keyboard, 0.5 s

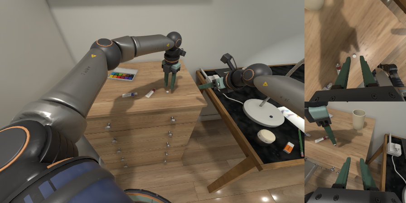R 242 373 465, -27 70 66, 93 1 37, 28. L 90 427 538, 2 100 -1, 76 -2 -65, 28. Camera 480, 0 71 70, 100 0 0

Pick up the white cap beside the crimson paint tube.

L> a2 j1
